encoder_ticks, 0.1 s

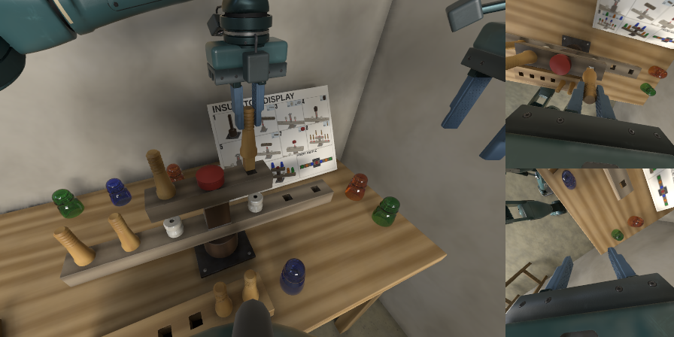R joints 125 63 -91 108 -65 112 -39, 372 -297 377, 1 0 -100, 100 -1 1, 66. L joints 114 11 -91 75 113 -100 88, 465 8 350, -1 0 -100, 37 -93 0, 21. Torso joints 355. Base. Head 0 40. Camera 114 0 533, 76 0 -64, 0 -100 0
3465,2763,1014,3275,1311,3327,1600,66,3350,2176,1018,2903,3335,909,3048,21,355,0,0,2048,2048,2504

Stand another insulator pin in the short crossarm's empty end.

3465,2763,1014,3275,1311,3327,1600,66,3340,2178,1013,2916,3326,928,3075,15,355,0,0,2048,2050,2505
